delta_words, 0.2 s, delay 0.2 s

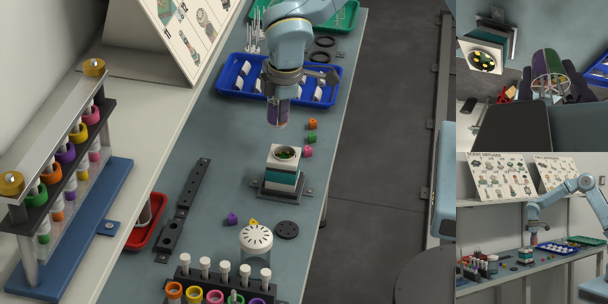R 104 881 1198, -1 100 0, -25 0 97, 44. Camera 1001, 0 63 78, 100 0 0

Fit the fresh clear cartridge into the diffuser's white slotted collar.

R left 4 up 34 near 86 cw 23 close 10
